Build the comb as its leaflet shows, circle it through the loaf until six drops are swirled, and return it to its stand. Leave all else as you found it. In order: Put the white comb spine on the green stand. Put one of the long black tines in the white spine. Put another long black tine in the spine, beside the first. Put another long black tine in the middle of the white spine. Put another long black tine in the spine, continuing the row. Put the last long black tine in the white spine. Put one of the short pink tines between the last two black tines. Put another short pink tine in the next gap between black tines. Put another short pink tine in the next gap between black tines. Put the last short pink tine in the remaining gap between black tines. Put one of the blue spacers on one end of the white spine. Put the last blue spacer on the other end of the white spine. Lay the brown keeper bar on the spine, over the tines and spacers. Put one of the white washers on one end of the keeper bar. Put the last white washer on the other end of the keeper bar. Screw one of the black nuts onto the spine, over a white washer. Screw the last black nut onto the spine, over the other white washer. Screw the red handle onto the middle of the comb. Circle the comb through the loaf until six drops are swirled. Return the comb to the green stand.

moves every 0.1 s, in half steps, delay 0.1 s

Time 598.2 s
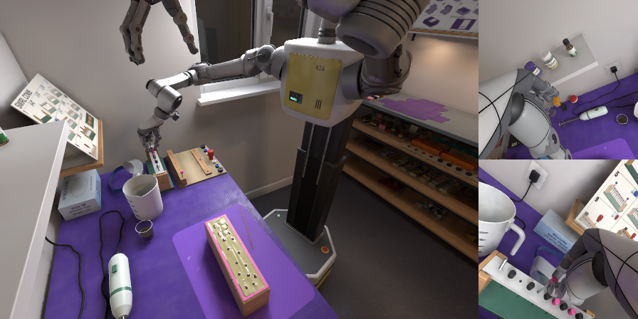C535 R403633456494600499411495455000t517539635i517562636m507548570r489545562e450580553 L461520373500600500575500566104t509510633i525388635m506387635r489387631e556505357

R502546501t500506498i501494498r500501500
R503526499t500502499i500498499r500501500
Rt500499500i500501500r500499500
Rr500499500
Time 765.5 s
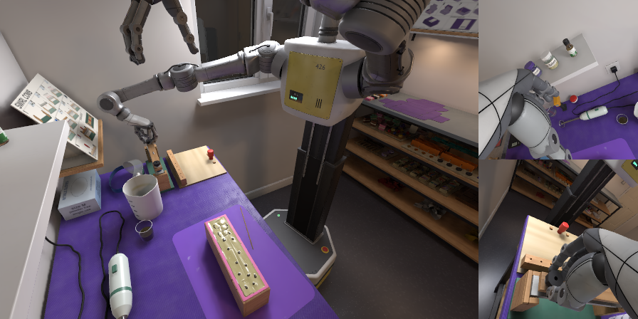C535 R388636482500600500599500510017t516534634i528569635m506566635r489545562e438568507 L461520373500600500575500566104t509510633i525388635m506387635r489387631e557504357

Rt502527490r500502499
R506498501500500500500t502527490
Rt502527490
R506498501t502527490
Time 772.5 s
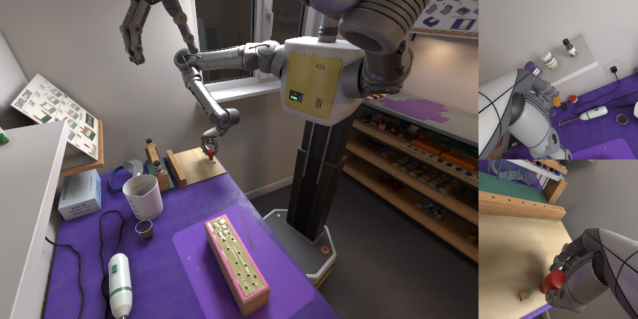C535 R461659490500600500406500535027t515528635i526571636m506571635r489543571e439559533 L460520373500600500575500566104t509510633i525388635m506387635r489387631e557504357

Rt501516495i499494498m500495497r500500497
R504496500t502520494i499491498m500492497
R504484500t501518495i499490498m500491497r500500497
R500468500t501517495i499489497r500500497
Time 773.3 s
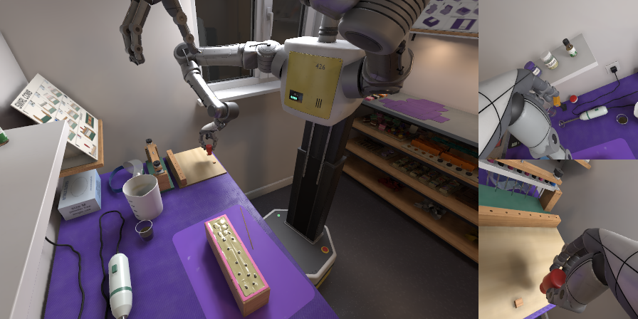C535 R458647489500600500406500535023t515531634i526571635m507571635r489544564e439548536 L460520373500600500575500566104t509510633i525388635m506387635r489387631e557504357

R453434478500488500500t501518494r500501497
R445452476500476500500t501518494r500501498
R437466474500468500500t501518494
R429472471500466500500t501518495r500502499
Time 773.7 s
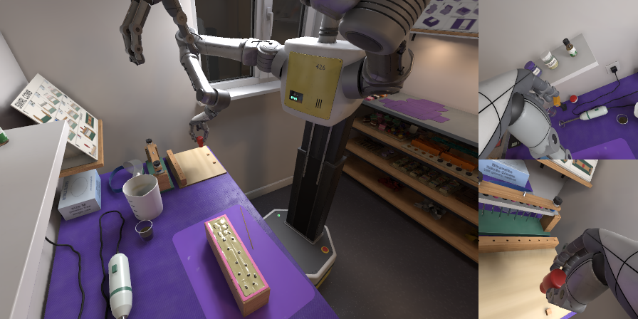C535 R447635484501600500403500523023t515531633i526571635m507571635r489545561e443535544 L460520373500600500575500566104t509510633i525388635m506387635r489387631e557504357

R424476468499466502500t501518495
R420476466499466502500t501518495
R420478466499466502500t501518495
R420478466497466501500t501518495
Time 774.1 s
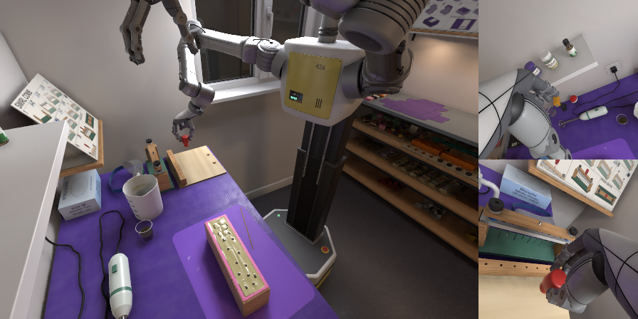C535 R429630477501600501400501498023t515531634i526571635m507571635r489547560e446530550 L460520373500600500575500566104t509510633i525388635m506387635r489387631e557504357

R419476468497466501500t501518495e505486503
R419476468497466501500t501518495
R420478466499466502500t501518495
R424480468499466502500t501518495
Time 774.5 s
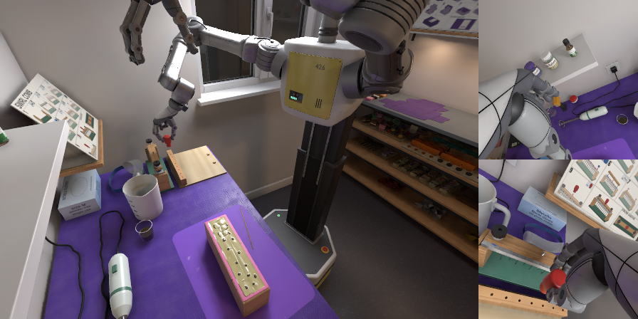C535 R411625470501600501404501472023t515531634i526571635m507571635r489547560e447528550 L460520373500600500575500566104t509510633i525388635m506387635r489387631e557504357

R437482474497472501500t501518495
R457486483497482501500t501518495
R480492491499490502500t501518495
Rt501518495
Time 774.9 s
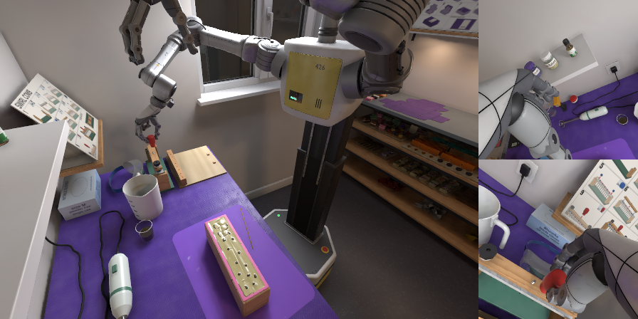C535 R399622465501600501410501456023t515531634i526571635m507571635r489547560e446528548 L460520373500600500575500566104t509510633i525388635m506387635r489387631e557504357

Rt501518495
Rt500518495
Rt500518494
Rt500518494
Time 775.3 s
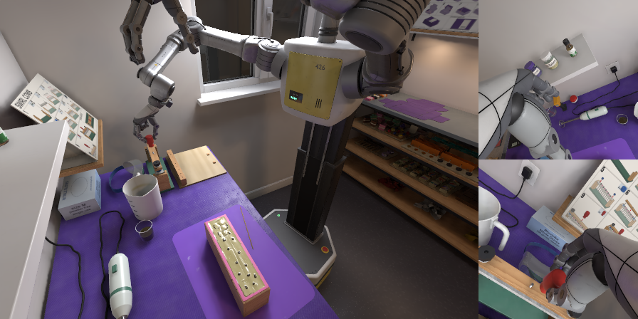C535 R399622465500600500411500455023t515531634i526571635m507571635r489547560e446528548 L460520373500600500575500566104t509510633i525388635m506387635r489387631e557504357

Rt500518495
R504498500t500518495
Rt500518495
Rt500518495
Rt500518495
Rt500518495
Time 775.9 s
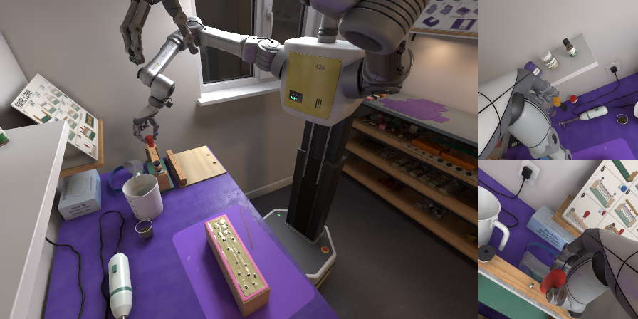C535 R399622465500600500411500455023t515531634i526571635m507571635r489547560e446528549 L460520373500600500575500566104t509510633i525388635m506387635r489387631e557504357

R506500494t500518495
R510506483t500518494
R513512477t500518494
R513514482t500518495
R509510489t500518495
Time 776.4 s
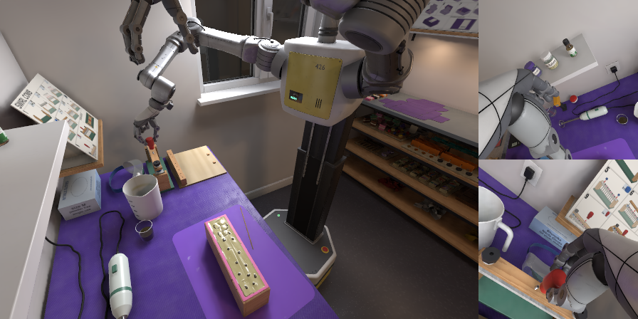C535 R400624461500600500411501455023t515531634i526571635m507571635r489547560e444530545 L460520373500600500575500566104t509510633i525388635m506387635r489387631e557504357

R507504495t500518495
Rt500518495
Rt500518495
Rt500518495
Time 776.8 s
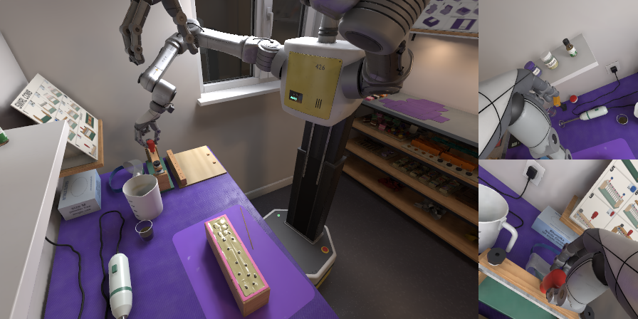C535 R401626460500600500411500455023t515531634i526571635m507571635r489547560e444530544 L460520373500600500575500566104t509510633i525388635m506387635r489387631e557504357

Rt500518495
R503498499t500518495
R502502501t500518494
R502506501t500518494
R504506500t500518495
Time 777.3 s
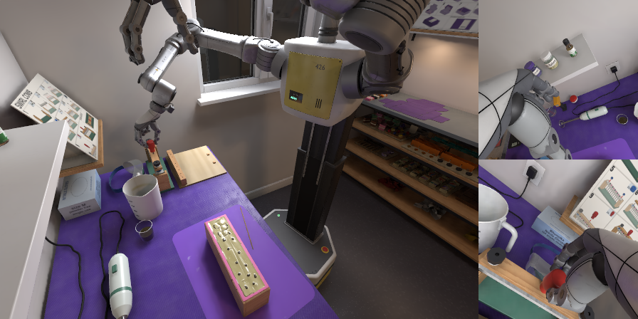C535 R400626460500600500411501455023t515531634i526571635m507571635r489547560e444531544 L460520373500600500575500566104t509510633i525388635m506387635r489387631e557504357

R504506500t500518495
R504506500t500518495
R503506499t500518495
Rt500518495
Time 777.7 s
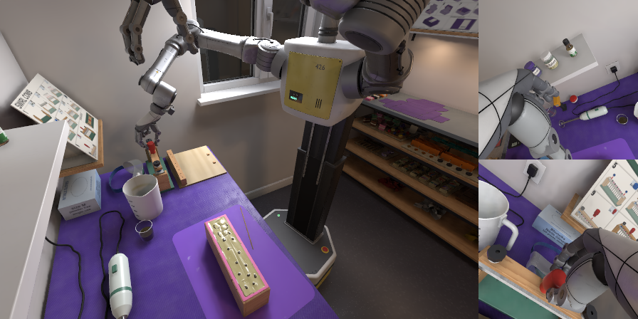C535 R400628460500600500411500455023t515531634i526571635m507571635r489547560e443532544 L460520373500600500575500566104t509510633i525388635m506387635r489387631e557504357

R504500500t500518494
Rt500518494i499491498
Rt499518494
Rt499518495
R502500501t499517495
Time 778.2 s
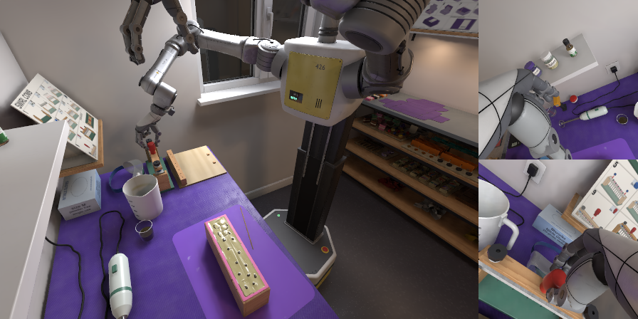C535 R400629460500600500411500455023t515531634i526571635m507570635r489547560e443532544 L460520373500600500575500566104t509510633i525388635m506387635r489387631e557504357

R503502502500508500500t499516496i499492498m500493498
R503502502500548500500t499516496e487504465
R503502502500588500500t499516496
R503502499500608500500t499516495
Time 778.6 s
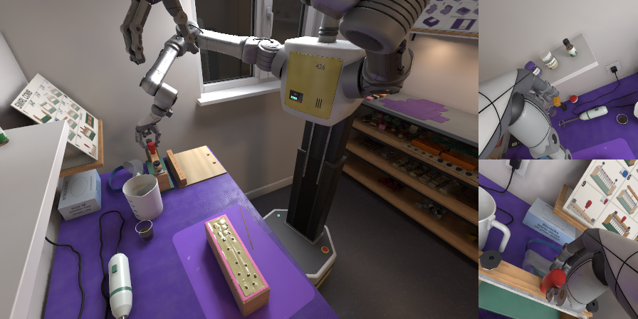C535 R401629461501600499401501487023t515531634i527571635m507571635r489547560e441532538 L461520373500600500575500566104t509510633i525388635m506387635r489387631e557504357

R503502499502614501500t499516495e475524398
R503502499503614499500t499516495i498493498
R503502499503614499500t499516495
R502502501503614499500t499516495
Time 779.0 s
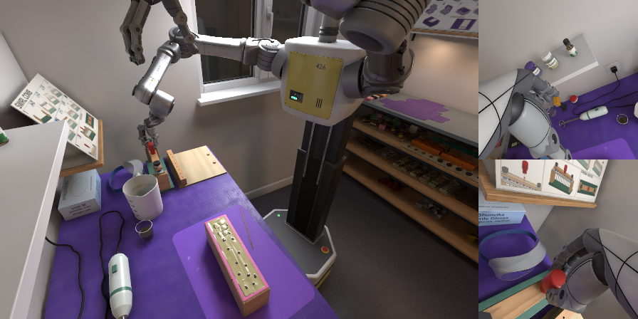C535 R400629460500600498425501566024t515530634i526570635m507570635r489547560e437538519 L460520373500600500575500566104t509510633i525388635m506387635r489387631e557503357

R502502501503614499500t499517496m499494498
R502502501503614499500t499517496
R504502500503612499500t500517495m500495498
R503502502501612498500t499517495
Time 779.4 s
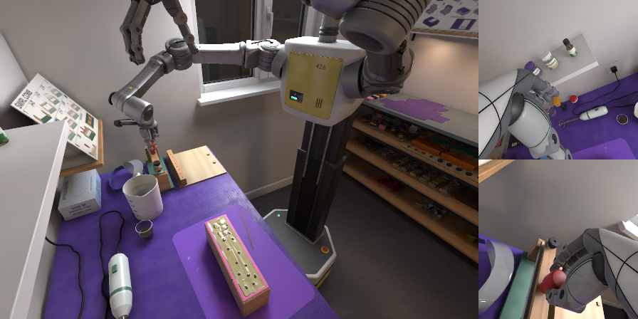C535 R400629460500600500499500600023t515530634i526570635m506570635r489547560e437547505 L460520373500600500575500566104t509510633i525388635m506387635r489387631e557503357

R502502501500614500500t499517495
R503502502500614500500t499516496
R503502502500612500500t499516496
R503502504500612500500t499516496
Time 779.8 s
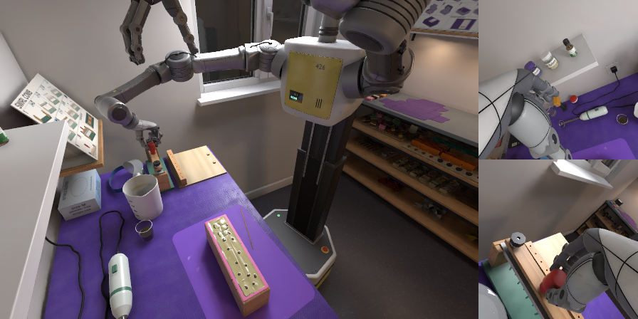C535 R400629460500600500574500567024t515531634i526571635m507570635r489547560e437557500 L460520373500600500575500566104t509510633i525388635m506387635r489387631e557503357

R503502504500614500500t499516496
R503502504498612499500t499516495
R503504504498612499500t499516495
R503504504498614499500t499515495
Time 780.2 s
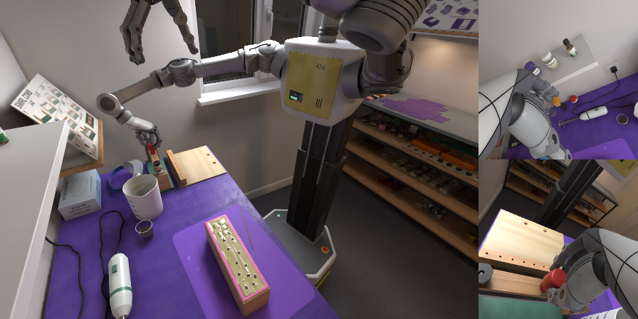C535 R400629460500600501599500489023t515531634i526571635m507570635r489547560e437564512 L460520373500600500575500566104t509510633i525388635m506387635r489387631e557503357

R504502505497614501500t499515496e508508617
R504502505497614501500t499515496
R503502504498614499500t499515496
R503502504498614499500t499516496
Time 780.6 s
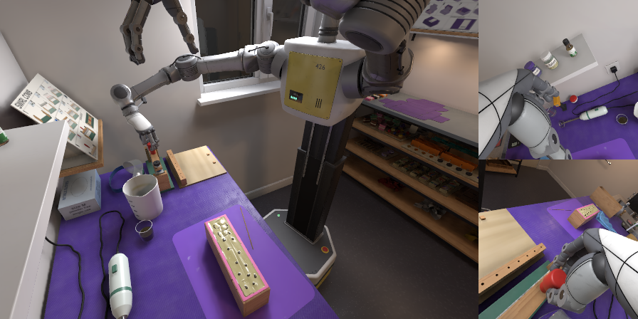C535 R400629460500600502558501418024t515531634i526571635m507570635r489547560e441563538 L460520373500600500575500566104t509510633i525388635m506387635r489387631e557504357

R504502505497614501500t499515496
R505502503496608503500t499515496
R503502502496600503500t499515496
R503502502496570500500t499515496e506450517 Le496502503
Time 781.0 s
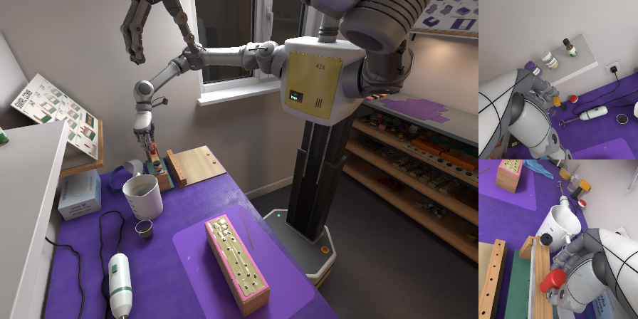C535 R400629460500600501481501402024t515531634i526571635m507571635r489547560e446552554 L461520373500600500575500566104t509510633i525388635m506387635r489387631e557504357

R503502502496530500500t499515496
Rt499515496
Rt499515496
R503498499t499515496
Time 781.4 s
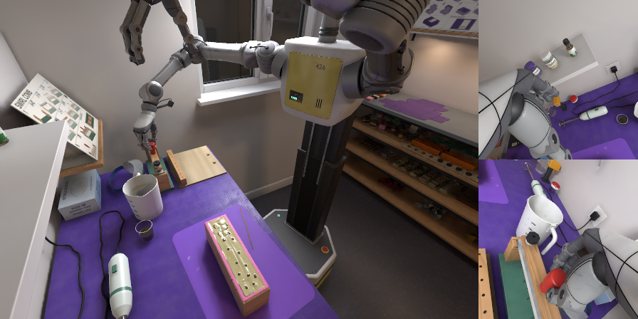C535 R400629461500600499469499405024t515531634i526571635m507571635r489547560e446549555 L460520373500600500575500566104t509510633i525388635m506387635r489387631e557503357

Rt499515496i499492498m500493498
Rt499515496
Rt499515496
Rt499515496
R503498499t499515496
Rt499515496
Rt499515496
Rt499515496
Rt499509498i499495499m500496499
Rt500502500i500499500m500499500
Rt500499500i500501500m500501500
hold
R504498500i500501500m500501500
Rt500499500i500501500m500501500
Rt499496500i500504500m500505500
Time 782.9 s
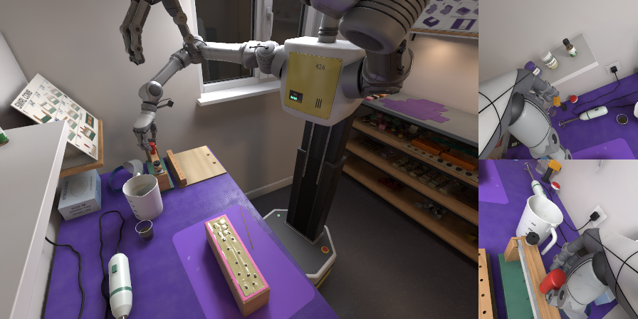C535 R400629460500600499469499405028t515529634i527573635m507572635r489547560e446548555 L460520373500600500575500566104t509510633i525388635m506387635r489387631e557503357

Ri500504500m500505500
Rr500499503
Ri499501500r500499505
R503498499502484501500r500499506e495528493
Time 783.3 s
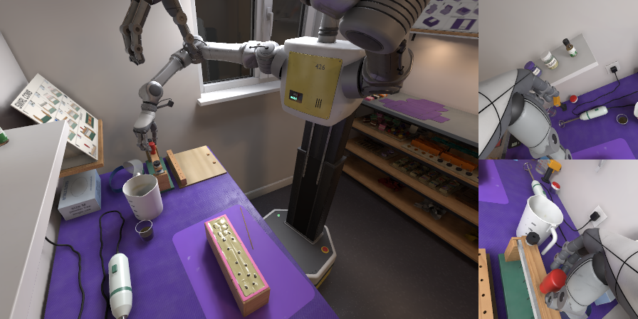C535 R400629460500600499469499405036t514525634i527576635m507577635r489546563e446548555 L460520373500600500575500566104t509510633i525388635m506387635r489387631e557503357

R502498501502442501500r500499506
R503500502500408500500r500498505
R503498499500392500500r500498504
R502498497500388500500
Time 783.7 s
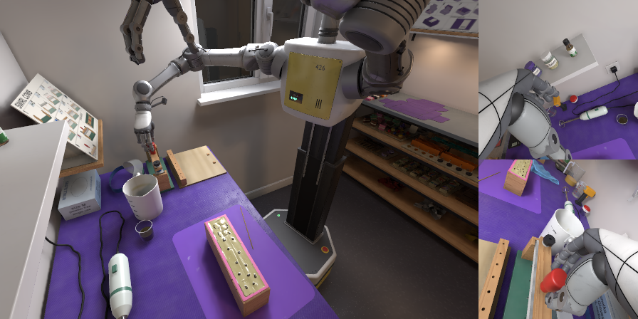C535 R400629461499600500527500404036t514525634i526577635m507577635r489544570e444560548 L460520373500600500575500566104t509510633i525388635m506387635r489387631e557504357

R503496495500386500500
R505496496503388499500
R505496498504388500500
R505496498503388502500i500501500
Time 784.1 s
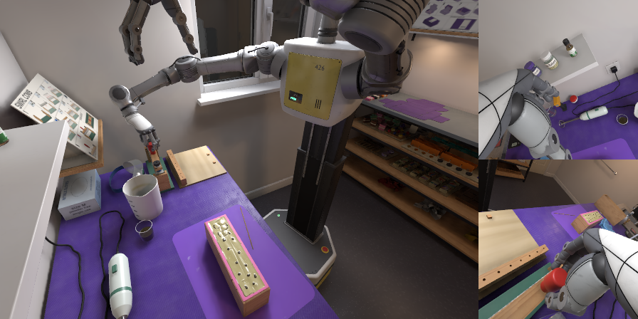C535 R400630460500600498590500457036t514525634i526577635m507577635r489543571e438565523 L460520373500600500575500566104t509510633i525388635m506387635r489387631e557504357

R505494498503388502500
R505494498504386500500
R505494498504386500500
R505494498503388502500
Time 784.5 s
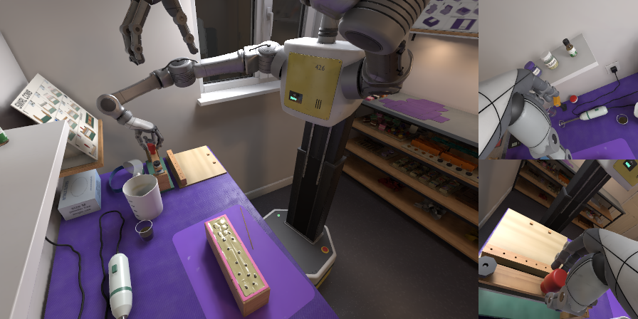C535 R400630460501600498592500539036t514525634i526577635m507577635r489543571e437561503 L460520373500600500575500566104t509510633i525388635m506387635r489387631e557504357

R504494500503388504500
R503494502504388505500e500450484
R503494502503388502500
R504494500503388502500
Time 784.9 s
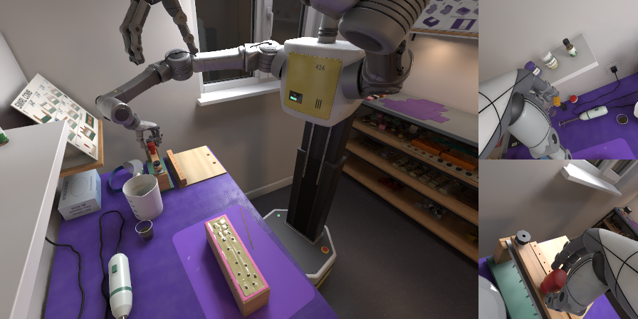C535 R400629460501600499532501595036t514525634i526578635m507577635r489543571e437551502 L460520373500600500575500566104t509510633i525388635m506387635r489387631e557503357

R503496502501388503500
R503496502501388503500
R503496502502390501500
R504494500500390500500
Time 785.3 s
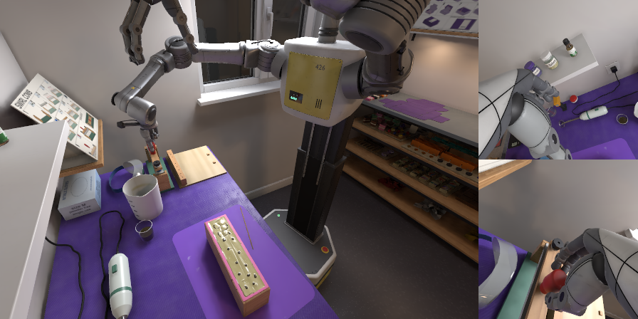C535 R400629460500600500450500587036t514525634i526578635m507577635r489543571e437541512 L460520373500600500575500566104t509510633i525388635m506387635r489387631e557503357

R504496500500388500500
R503496502499388502500
R503496502497390501500
R503496502497390501500
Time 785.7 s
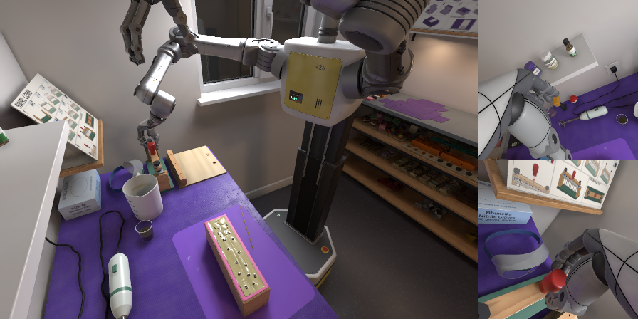C535 R400629460500600501402500520036t514525634i526578635m507577635r489543571e439534530 L460520373500600500575500566104t509510633i525388635m506387635r489387631e557503357

R503498502498388499500
R502496501497402501500t500502500i500498500m500498500
R499494502495446502500t501505500i500495500m500495500
R502496501496484500500
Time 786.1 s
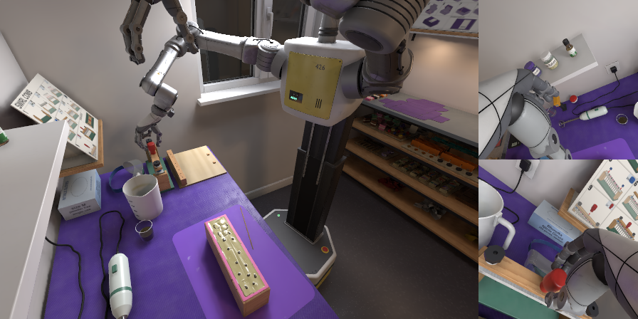C535 R400629461499600501411500455032t515527634i526575635m507575635r489543571e443532544 L460520373500600500575500566104t509510633i525388635m506387635r489387631e557504357

R503498499t501504500i500495500m500495500
Rt501503500i500498500m500495500
Rt500501500m500499500
Rt501508498i499497499m500498499r500500499
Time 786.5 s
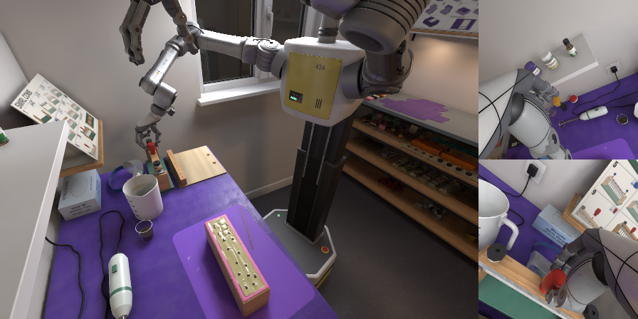C535 R400629461500600500411500455027t515529634i526572636m507571636r489543571e444532544 L460520373500600500575500566104t509510633i525388635m506387635r489387631e557504357

Rt501515496i499494498m500495497r500500497
R504498500500514500500t501517495i499492498m499493497
R504500497500556500500t501516495i499491498m499492497r500500497
R504500497501594498500t501516496r500500497
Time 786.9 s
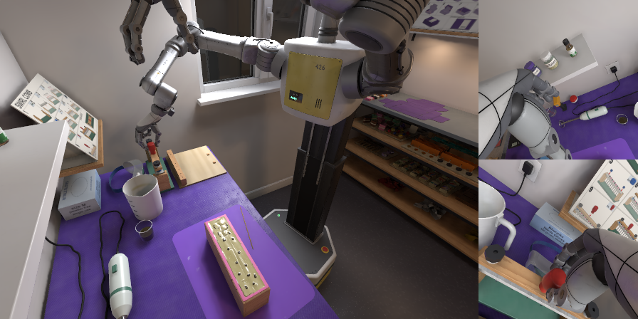C535 R400629461500600499404500472023t515531634i526572635m506570634r489543568e442533542 L460520373500600500575500566104t509510633i525388635m506387635r489387631e557503357

R504500497502610501500t501516496m500494498r500500497e472520406
R502500497502614501500t501516496r500500497
R502500497503614499500t501516495r500501497
R503502499503614499500t501516495r500501497
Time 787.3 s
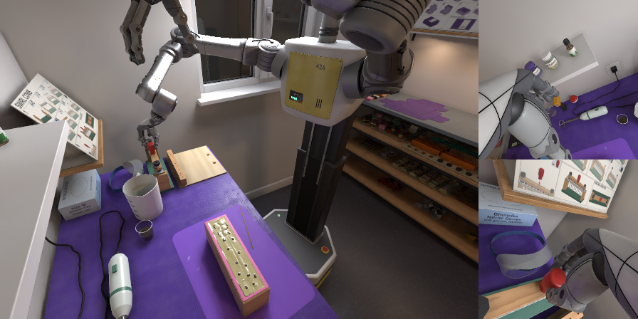C535 R400629460500600498415501552023t515531634i526572635m506569634r489544564e438538524 L461520372500600500575500566104t509510633i525388635m506387635r489387631e557503357

R504502500503614499500t501516495
R503500499503614499500t501516496r500501498
R502500501503612499500t501517496
R502502501503612499500t501517496r500501499
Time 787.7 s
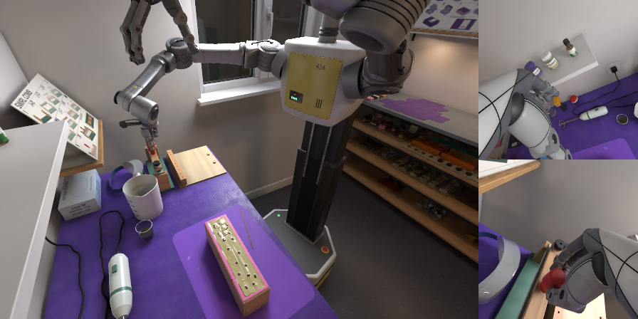C535 R401629460500600499482501598024t515530634i526571635m506569634r489545561e436547508 L460520373500600500575500566104t509510633i525388635m506387635r489387631e557503357

R502502501501614498500t501517495r499502499e505542438
R503502504500612500500t501517495
R501500503500612500500t501517495
R501500503500614500500t500517495
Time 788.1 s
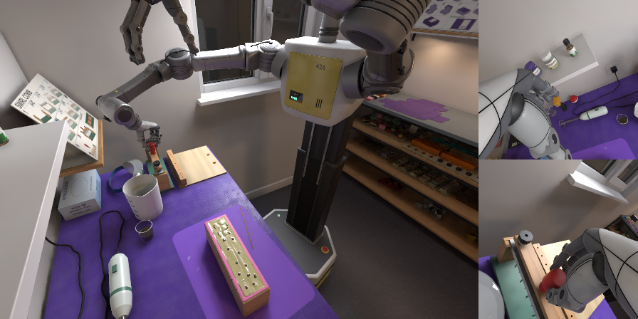C535 R401629460500600500562500579023t515531634i526571635m506569634r488547560e437555500 L461520373500600500575500566104t509510633i525388635m506387635r489387631e557503357

R500502504500614500500t500517495
R502502505500612500500t500516495
R502502505498612499500t500516495
R503502506497614501500t500516495e498518584
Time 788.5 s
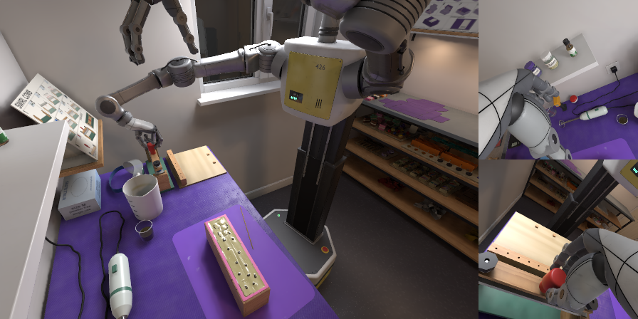C535 R400629460500600501600500506023t515531634i526572635m506569634r488547560e437563507 L460520373500600500575500566104t509510633i525388635m506387635r489387631e557503357

R503502506497614501500t500516496
R503502506498614499500t500516496m500495499
R503500506498614499500t500516496e518512618
R504502505497614501500t500516496
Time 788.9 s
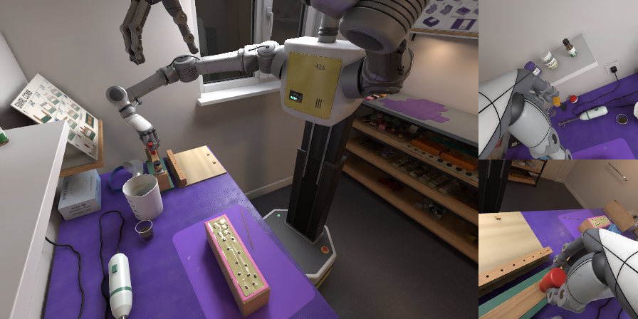C535 R400629460500600502571501429023t515531634i526572635m506570635r488547560e439563532 L460520373500600500575500566104t509510633i525388635m506387635r489387631e557503357

R503502504497614501500t500516495
R504502505497612501500t500516495
R505502503497606501500t500516495
R506500501496596503500t500516495e513438537 Le494502503
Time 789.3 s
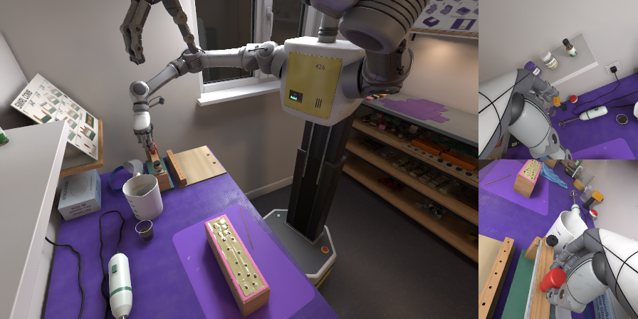C535 R400629461500600502496502400023t515531634i526572635m506570635r488547560e445555552 L461520373500600500575500566104t509510633i525388635m506387635r489387631e557503357

R506500501495562502500t500516495
Rt499516495
Rt499516496i498491498
R503500499500500500500t499516496
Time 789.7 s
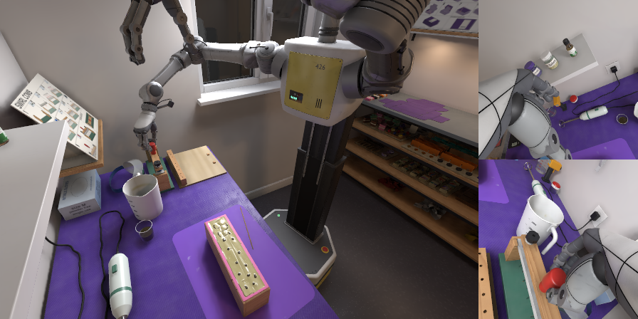C535 R400629461500600499469499405023t515531634i526572635m506570635r488547560e446549555 L460520373500600500575500566104t509510633i525388635m506387635r489387631e557503357

Rt499516496
Rt499513497i499492498m500496499
Rt500505498i500497499m500498499
Rt500500499i500501500m500501500
Rt500499500
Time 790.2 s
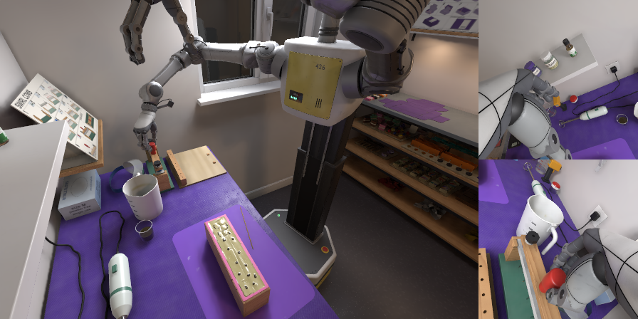C535 R400630460500600499469499405025t515530634i526572635m506570635r488547560e446549555 L460520373500600500575500566104t509510633i525388635m506387635r489387631e557503357

Ri500501500m500501500
Rt500499500i500501500m500501500
Rt500498500i500503500m500503500
Rt499495500i500505500m500507500r500499503
Rt499496500i500503500m500505500r500499505
Rr500499506
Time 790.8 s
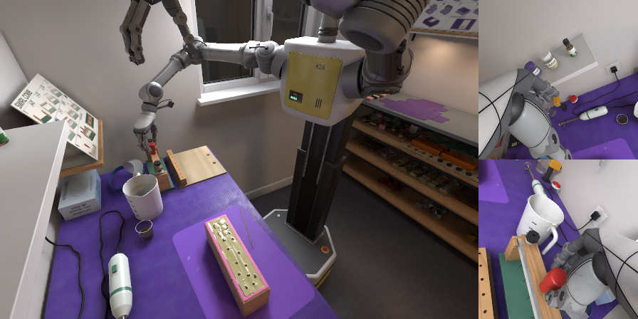C535 R400630461500600499469499405035t514526634i526577636m506576635r488546562e446549555 L460520373500600500575500566104t509510633i525388635m506387635r489387631e557503357

R504496500500496500500r501499506
R503496499502462501500r501499505e497544489
R502496501502422501500r500498504
R502498501500400500500
